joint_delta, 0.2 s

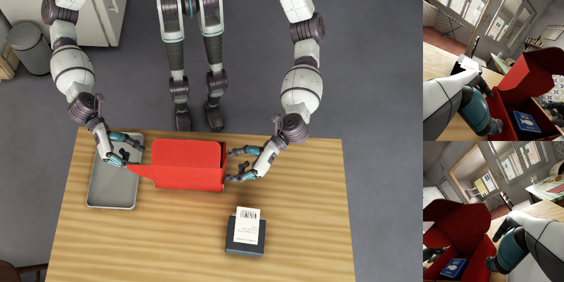R joints -4 38 4 111 81 -25 23, 582 -300 90, 36 82 -44, 93 -34 13, 26, tips 21 26 153, 22 89 155, 8 54 92. L joints 34 28 -29 90 88 -46 13, 673 9 75, -23 -87 -43, -97 25 -1, 38, tips 21 -18 153, 21 -99 154, 8 -54 92. Torso joints 540. Camera 1110 -155 1295, -40 9 -91, 20 98 1

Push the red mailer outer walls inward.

R484442537520381528527495t500504500i500496500m501500501 L499499500498501501499503t501502500i500500500m500500502 T501
